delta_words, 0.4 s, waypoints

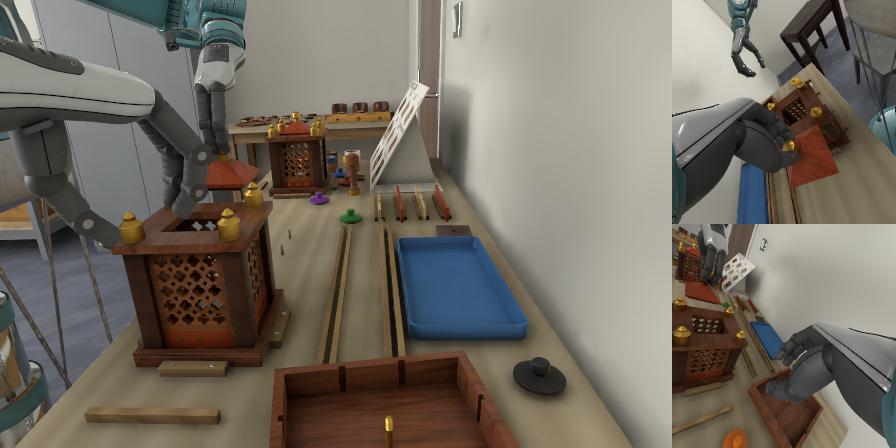R -146 94 302, 5 94 35, 78 -25 57, 36, tips 15 21 124, 24 72 125, 6 73 125. L -173 100 642, 0 100 1, -12 -1 99, 13, tips 15 -32 124, 24 -60 125, 7 -60 125. Base. Camera 1153, -2 34 94, 100 5 0

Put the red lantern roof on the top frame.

R right 0 open 1t500500500i501500500m500501500 L left 2 up 40 near 77 ccw 2 close 13t502484495i498509497m500507497 B500500500
